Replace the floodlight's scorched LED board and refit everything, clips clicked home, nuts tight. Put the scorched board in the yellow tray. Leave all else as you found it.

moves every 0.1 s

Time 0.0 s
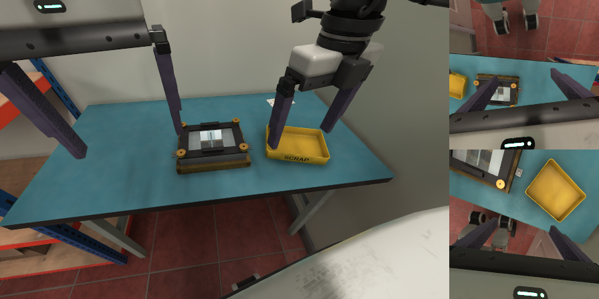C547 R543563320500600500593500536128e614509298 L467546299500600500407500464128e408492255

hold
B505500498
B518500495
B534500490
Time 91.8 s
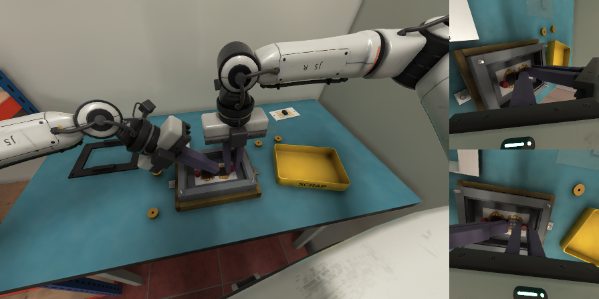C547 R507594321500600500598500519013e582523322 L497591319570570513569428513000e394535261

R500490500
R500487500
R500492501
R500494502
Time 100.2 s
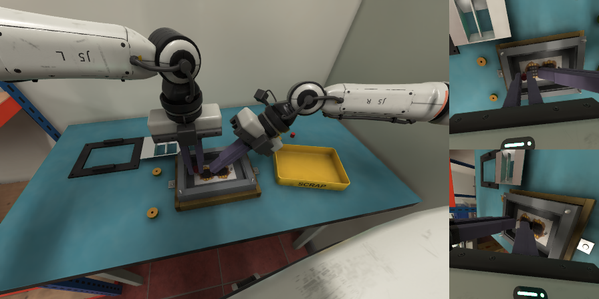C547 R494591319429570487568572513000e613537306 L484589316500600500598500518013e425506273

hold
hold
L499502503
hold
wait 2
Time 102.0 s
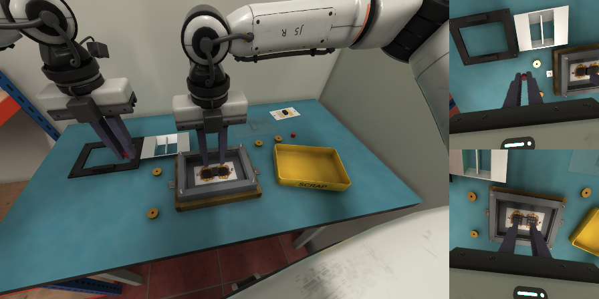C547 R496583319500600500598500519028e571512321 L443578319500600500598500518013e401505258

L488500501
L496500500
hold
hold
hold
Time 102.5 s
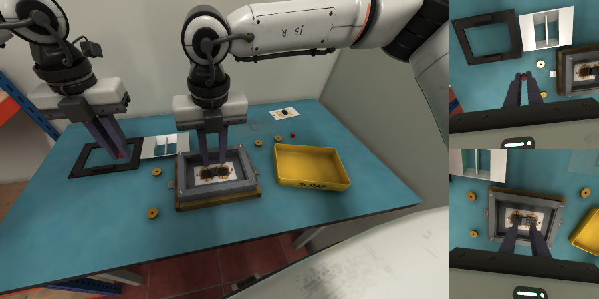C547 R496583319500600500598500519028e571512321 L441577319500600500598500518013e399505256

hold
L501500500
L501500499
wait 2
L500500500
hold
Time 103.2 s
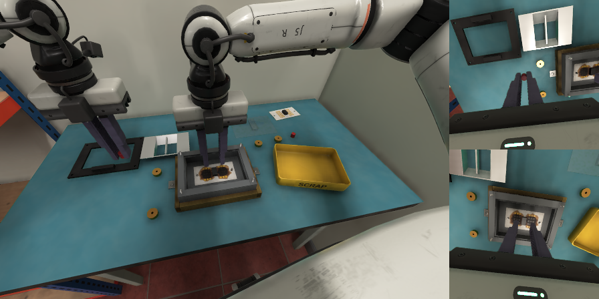C547 R496583319499600500598500519028e571512321 L441577319500600500598500518013e399505256

R500504500
R500510500500500499500
R499516500e497504502 L500500500
R499520500e497505502
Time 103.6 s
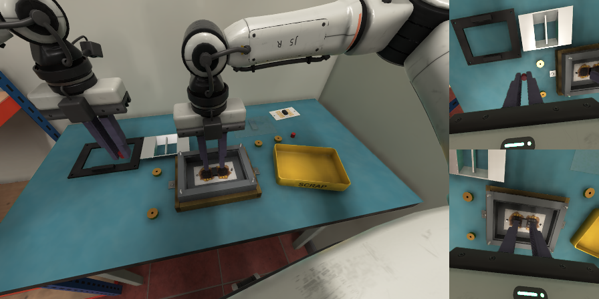C547 R495589319500600500598500519028e570513322 L441577318500600500598500518013e399505256

R500520500
R500516500
R500510500
R500504500
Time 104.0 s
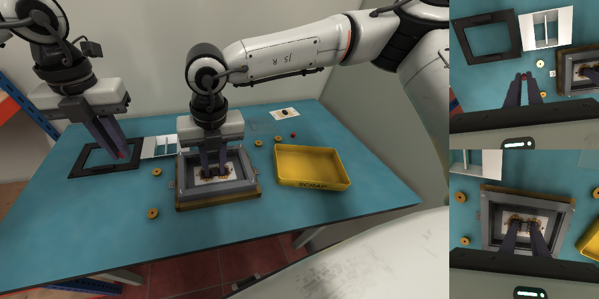C547 R495594319500600500598500519028e569516323 L441577318500600500598500518013e399505256

R500501500
R500500500500500500479
hold
hold
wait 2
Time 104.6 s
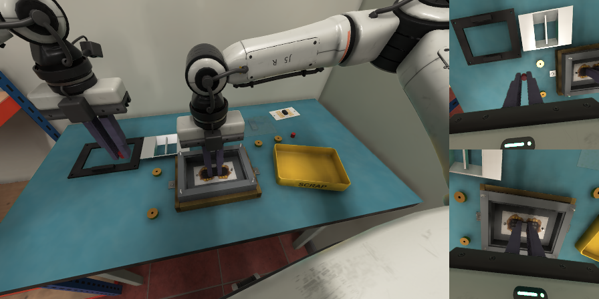C547 R495595319500600500598500519013e569516323 L441577318500600500598500518013e399505256

hold
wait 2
R500492500
R501483500
R506475502500501500500
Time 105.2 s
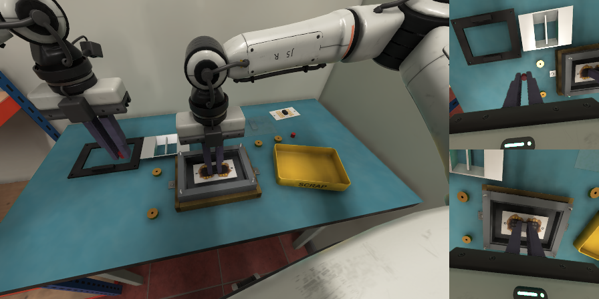C547 R496591319500600500598500519012e570515322 L441577318500600500598500518013e399505256

R514472503499502500500
R528475506499504500500
R542482509500506500500e541496488
R550490511500507500500e548500484
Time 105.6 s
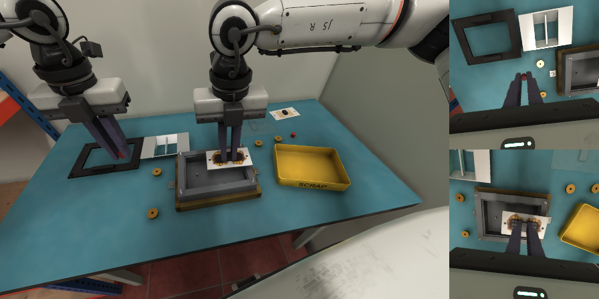C547 R507580321500600500599500513012e583512319 L441577318500600500598500518013e399505256

R552496511500507499500
R553499511500507499500
R552500512500507499500
R552500512500507499500
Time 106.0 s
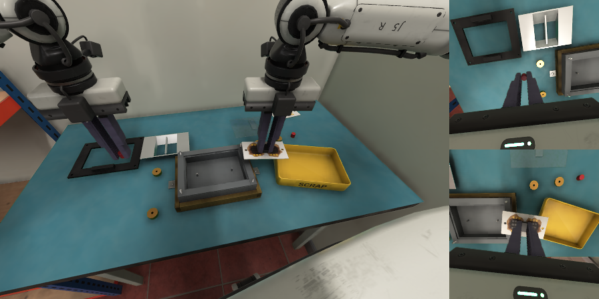C547 R530579326499600500600501502012e604516310 L441577318500600500598500518013e399505256

R552502512500507499500
R551507511500507499500e534514472
R546512510500507499500e528514474
R532516507
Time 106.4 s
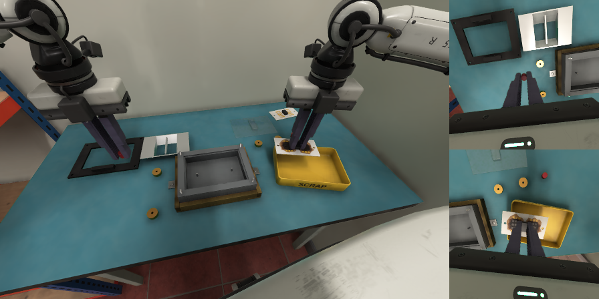C547 R552582331499600500600501491012e619524298 L441577319500600500598500518013e399505256

R517519504500502499500
R506512502
hold
hold
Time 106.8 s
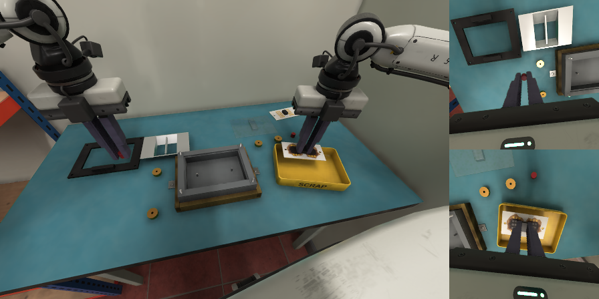C547 R557587332500600500599500489012e622527295 L441577318500600500598500518013e399505256

R500509500
R500519500
R500523499
R500522499
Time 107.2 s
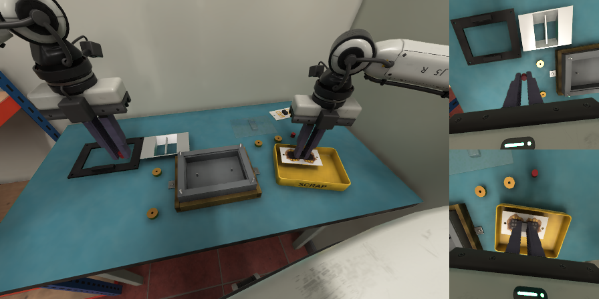C547 R557594332500600500599500489012e622528295 L441577318500600500598500518013e399505256

R500518500
R500512500500501500515
R500506500
hold
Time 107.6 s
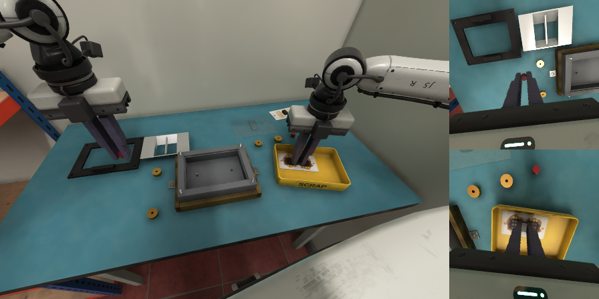C547 R557600332500600500599500488012e622530295 L441577318500600500598500518013e399505256

hold
R500501500
hold
hold
hold
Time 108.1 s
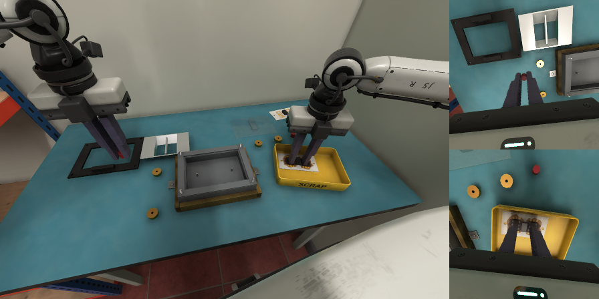C547 R557600332500600500599500488027e622530295 L441577318500600500598500518013e399505256

R500492500
R500484502
R501478512501505500500
R502476523500512500512
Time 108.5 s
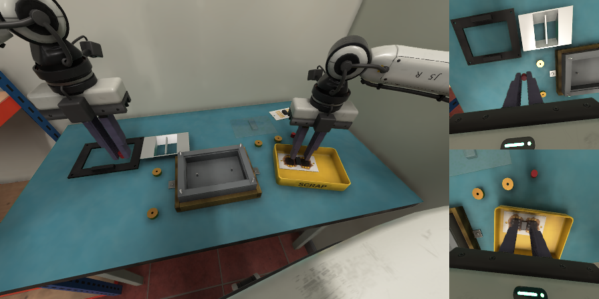C547 R557595333500600500599500488027e621528296 L441577318500600500598500518013e399505256

R503481536500518500500
R504488545500522500500e484488516
R505495549500524500500
R505498550501525500500
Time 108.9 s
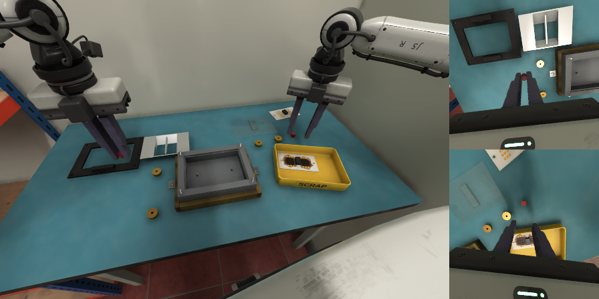C547 R559588353500600499589500455039e615524303 L441577318500600500598500518013e399505256

R505500550501525500500
R505501551501525500500
R505501551501525499500
R505501550501524499500
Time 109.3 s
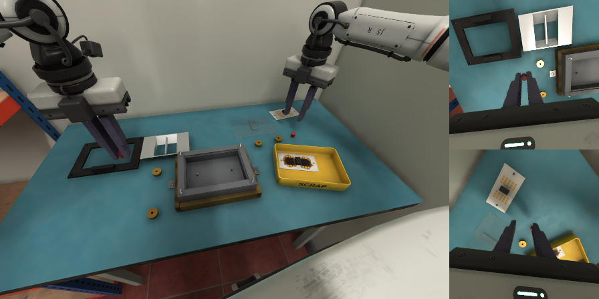C547 R561588375500600499566499425039e602522312 L441577318499600500598501518013e399505256

R505501546501522499500
R505502542502521499500
R504504536502517500500
R503505528501513500500
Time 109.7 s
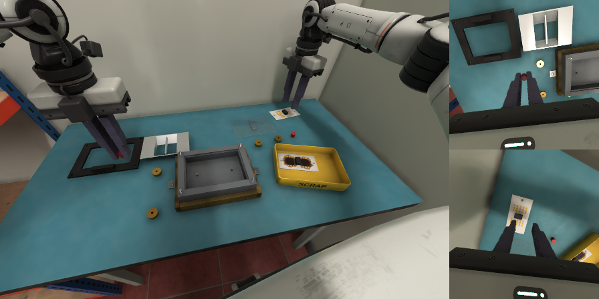C547 R563588393500600499540499408039e584524321 L441577318500600500598500518013e399505256

R501504517501508499500
R500502507
R501501502
hold
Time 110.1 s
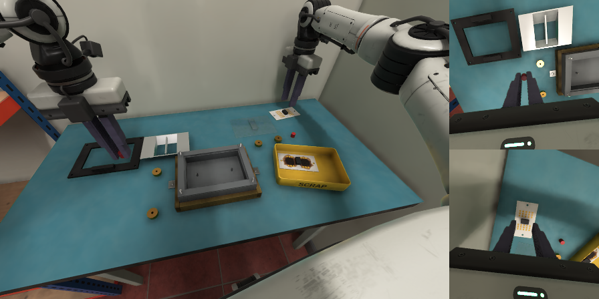C547 R563589397500600500533500406039e577525324 L441577318500600500598500518013e399505256

hold
R500505500
R500511498
R500518498500501500500
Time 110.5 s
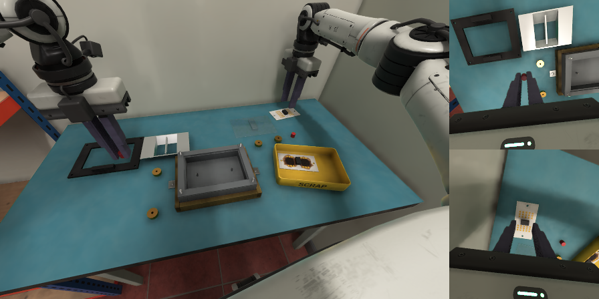C547 R563592397501600500533500406039e579526323 L441577318500600500598500518013e399505256

R500521499
R499519499
R500514499
R500508500
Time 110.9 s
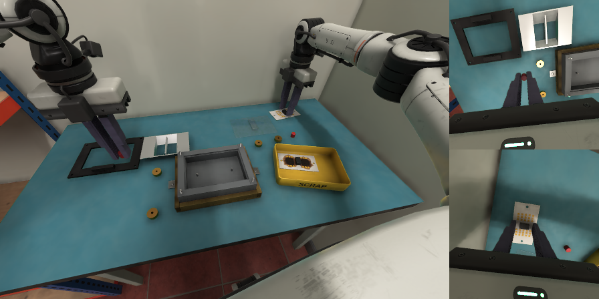C547 R563599396501600500533500405039e580530323 L441577318500600500598500518013e399505256

R500504500
hold
R500500500500500501472
hold
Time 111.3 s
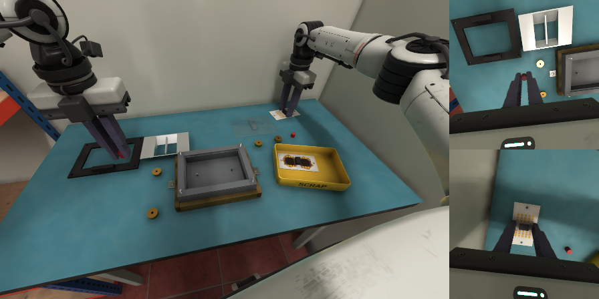C547 R563600396500600500533500405039e581530323 L441577318500600500598500518013e399505256

R500500500500500500500
hold
hold
hold
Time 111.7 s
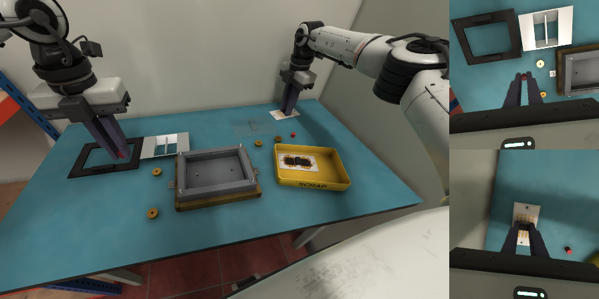C547 R563601396500600500533500405022e581530323 L441577318500600500598500518013e399505256

hold
hold
R500499500500500500517
hold
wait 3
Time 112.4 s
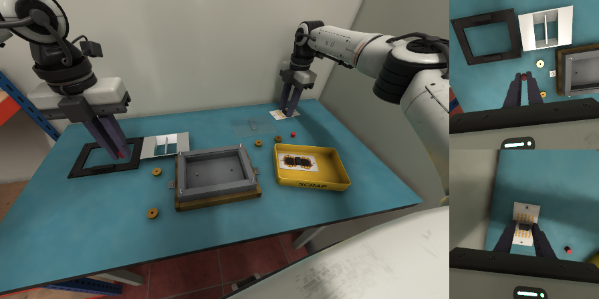C547 R563600396500600500533500405039e581530323 L441577318500600500598500518013e399505256

hold
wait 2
R500495500
R500489500
R500483500
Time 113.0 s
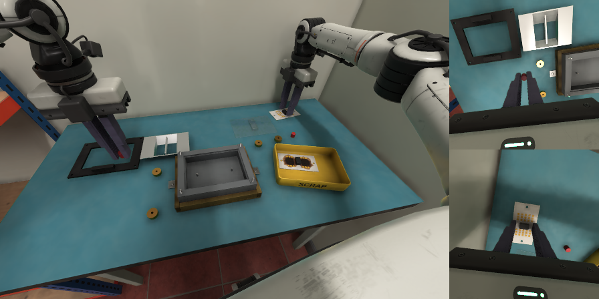C547 R563598396500600500533500405039e580529323 L441577318500600500598500518013e399505256

R500480500
R500481500
R500485500
R500491500
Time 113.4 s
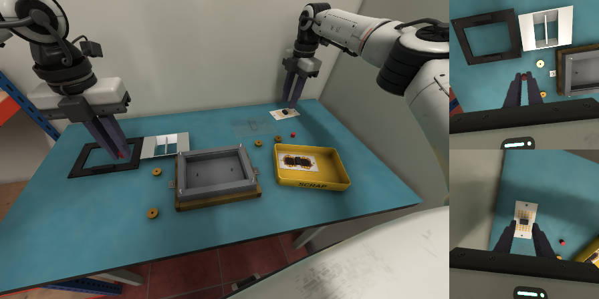C547 R563590396500600500533500405039e579526323 L441577318500600500598500518013e399505256

hold
hold
hold
hold
R500508500
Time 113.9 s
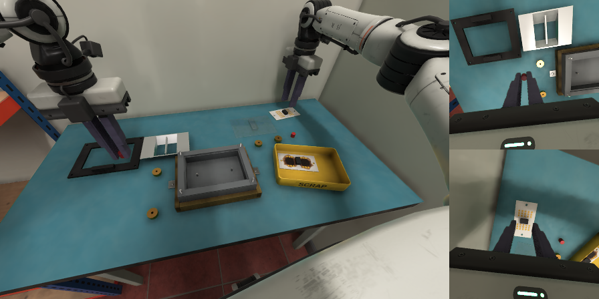C547 R563590396500600500533500405039e579525323 L441577318500600500598500518013e399505256

R499515500
R500520500
R500520500e502504500
R500517500e501504500
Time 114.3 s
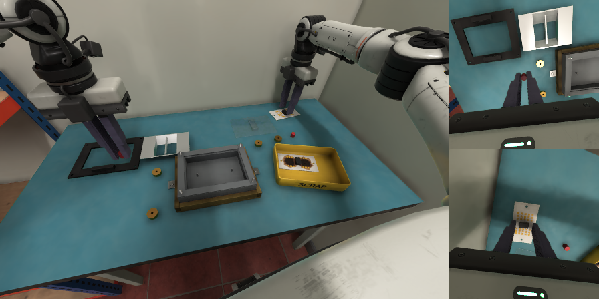C547 R563598396500600500533500405039e580528323 L441577318500600500598500518013e399505256

R499511500
R500507500
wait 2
R500499500500500500472
hold
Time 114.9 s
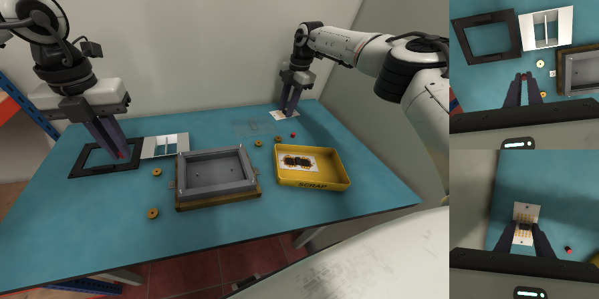C547 R563601396500600500533500405039e580530323 L441577318500600500598500518013e399505256

R500500500
hold
hold
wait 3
R500500500500500500517
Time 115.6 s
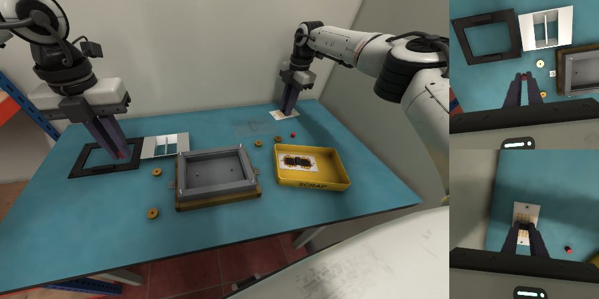C547 R563600396500600500533500405022e580530323 L441577318500600500598500518013e399505256

hold
hold
hold
hold
hold
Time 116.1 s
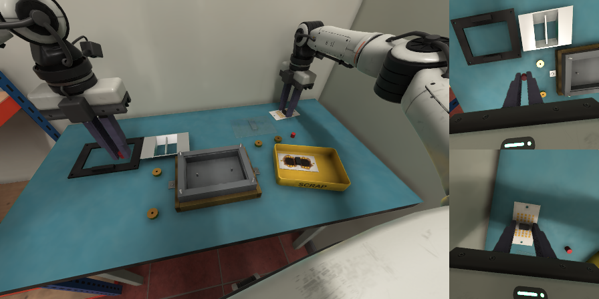C547 R563601396500600500533500405039e580529323 L441577318500600500598500518013e399505256

R500495500
R500489500
R500482500
R499479500
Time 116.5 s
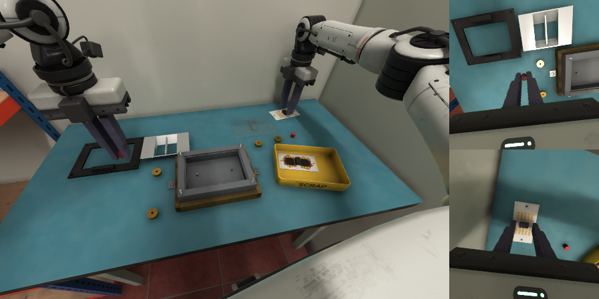C547 R563597396500600500533500405039e580528323 L441577318500600500598500518013e399505256

R499481500
R500485500
R501492500
hold
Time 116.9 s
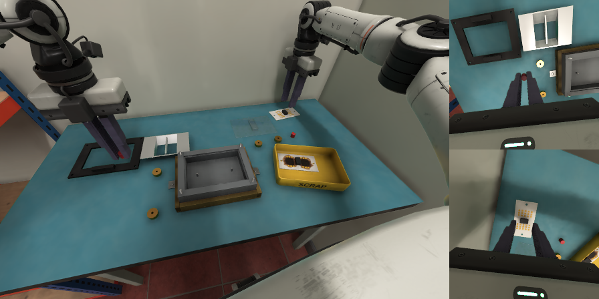C547 R563590396500600500533500405039e579525323 L441577318500600500598500518013e399505256

hold
hold
R500507500
R500515500
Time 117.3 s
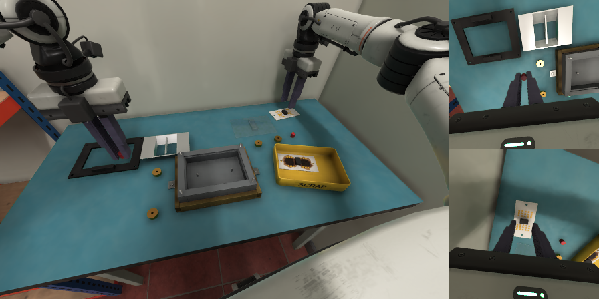C547 R563592396500600500533500406039e579525323 L441577318500600500598500518013e399505256

R500520500
R500520500
R500517500
R500512500
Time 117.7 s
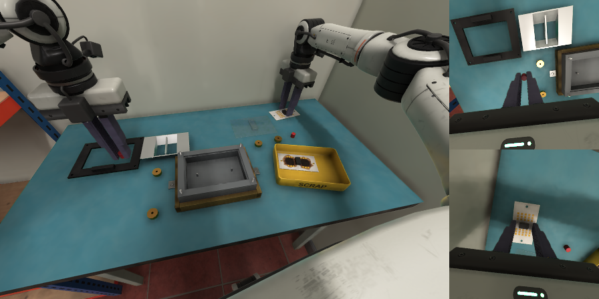C547 R563600396500600500533500405039e580529323 L441577318500600500598500518013e399505256

R500506500
hold
hold
R500500500500500500472
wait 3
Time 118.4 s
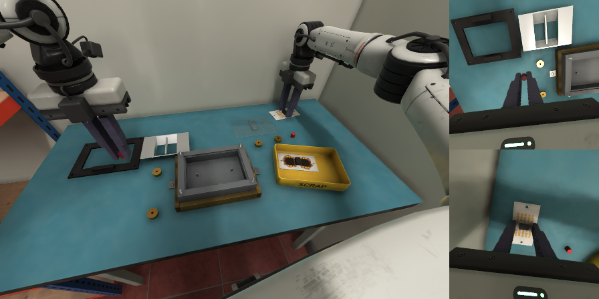C547 R563601396500600500533500405039e581530323 L441577318500600500598500518013e399505256

hold
hold
hold
hold
R499489500
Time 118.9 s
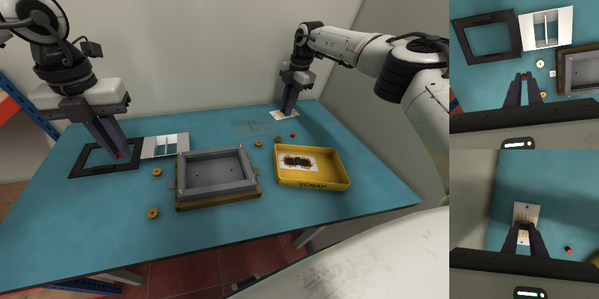C547 R563600396500600500533500405022e581530323 L441577318500600500598500518013e399505256

R498476498
R493464492
R487459485
R479464475500501500500
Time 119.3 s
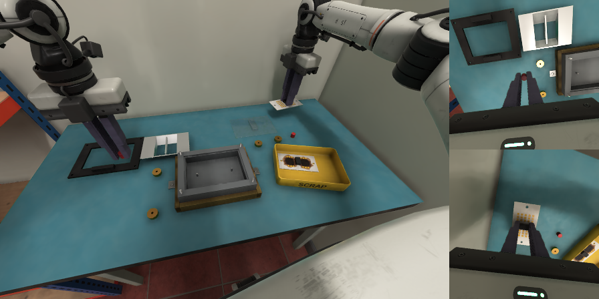C547 R560587393500600501533501405022e584523321 L441577318500600500598500518013e399505256

R472475466499502500500
R467487462499503500500e516486490
R465495460
R465499458499502500500
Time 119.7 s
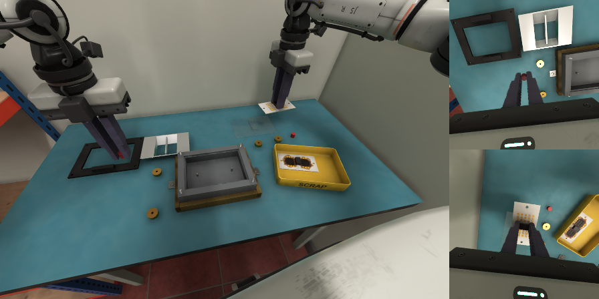C547 R544579375501600501529501404022e591517317 L441577318500600500598500518013e399505256

R464500458499503501500
R464501459
R464501459499502501500
R464501459499502500500
